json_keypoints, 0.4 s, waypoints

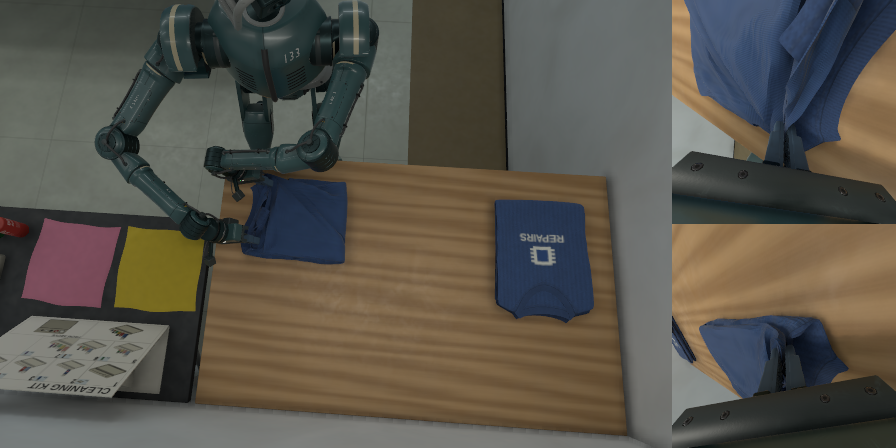R 507 -93 819, 6 58 -81, -6 -81 -59, 7. L 324 -54 815, 4 52 -85, -8 -85 -52, 4. Base. Camera 729 165 2018, -22 -1 -98, 2 100 -1
{"right": {"points": [500.4, -162.6, 916.5, 508.3, -81.9, 827.0, 506.7, -103.4, 811.4]}, "left": {"points": [318.9, -116.4, 917.8, 322.8, -64.3, 809.1, 324.7, -44.1, 821.5]}, "base": [0.0, 0.0, 0.000]}

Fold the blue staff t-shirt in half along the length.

{"right": {"points": [501.2, -163.6, 914.5, 509.3, -83.0, 825.0, 507.6, -104.4, 809.5]}, "left": {"points": [319.8, -117.4, 914.8, 324.0, -63.7, 807.1, 325.6, -46.7, 817.5]}}
